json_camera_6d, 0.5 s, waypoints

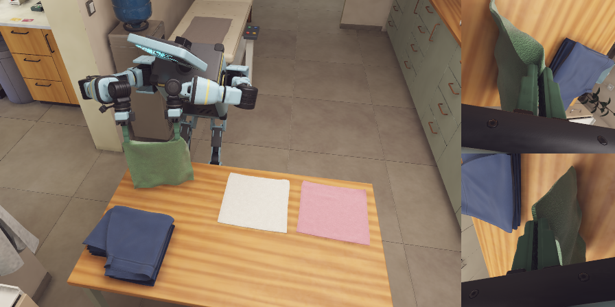R -438 -60 1433, 5 95 29, -12 -29 95, 3. L -226 -75 1446, 3 96 29, 3 29 -96, 4. Base. Camera 2033, 0 -72 -69
{"right": {"position": [-0.438, -0.060, 1.433], "rotation": [-0.991, 0.086, -0.100, -0.120, -0.286, 0.951], "gripper": 0.003}, "left": {"position": [-0.226, -0.075, 1.446], "rotation": [0.999, -0.042, 0.021, 0.032, 0.287, -0.957], "gripper": 0.004}, "base": [0.000, 0.000, 0.000]}

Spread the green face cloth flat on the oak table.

{"right": {"position": [-0.433, -0.066, 1.425], "rotation": [-0.997, 0.059, -0.052, -0.066, -0.270, 0.961], "gripper": 0.001}, "left": {"position": [-0.220, -0.078, 1.436], "rotation": [0.996, -0.064, 0.056, 0.071, 0.260, -0.963], "gripper": 0.000}, "base": [0.000, 0.000, 0.000]}
